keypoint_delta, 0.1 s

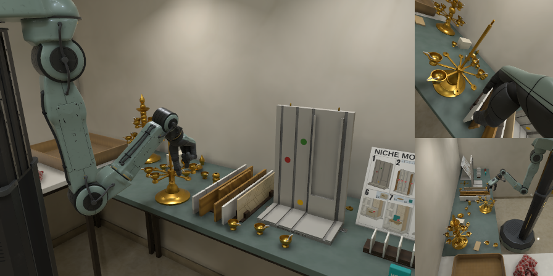R -111 483 1205, 6 100 2, 35 -4 93, 33, tips 19 20 149, 20 92 150, 8 53 90, -14 48 79. Base. Camera 1484, -1 29 96, 100 3 0

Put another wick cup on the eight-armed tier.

R554505461478500506493502499t500500500m500500499r500500499 B500500500
